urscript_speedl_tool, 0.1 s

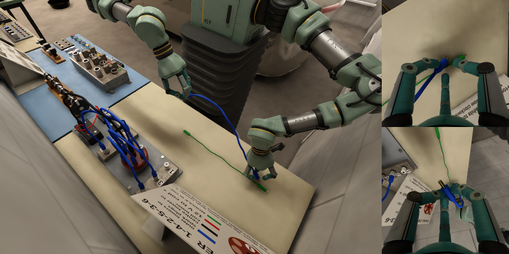R -12 443 471, 41 87 -28, 91 -39 13, 8, tips 0 -10 142, 19 9 147, -6 1 141. L 277 672 273, 20 96 -19, 76 -28 -59, 31, tips 0 26 145, 19 -11 144, -19 -11 144. Base. Camera 1535, 1 80 60, 100 -2 0

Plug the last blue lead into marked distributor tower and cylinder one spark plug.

speedl(in_tool([0.000, 0.000, 0.000, 0.00, 0.00, 0.00]), a=5) # right
rq_move(255) # right
set_thumb([0.000, 0.000, 0.000]) # right
set_index([0.000, 0.000, 0.000]) # right
set_middle([0.000, 0.000, 0.000]) # right
speedl(in_tool([0.002, -0.027, 0.023, 0.00, 0.00, 0.00]), a=5) # left
rq_move(176) # left
set_thumb([0.000, 0.000, 0.000]) # left
set_index([0.000, 0.000, 0.000]) # left
set_middle([0.000, 0.000, 0.000]) # left
set_base([0.000, 0.000, 0.00])
